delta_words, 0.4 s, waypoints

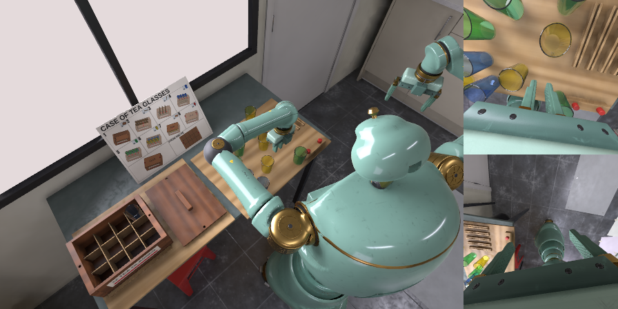R 584 750 659, -1 100 1, 89 1 -46, 110. L 145 950 610, -5 100 -4, 77 6 64, 18. Base. Camera 1066, -4 85 52, 100 5 0

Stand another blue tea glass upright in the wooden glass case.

R left 1 L left 1 near 1 tipaway 0 B480553501
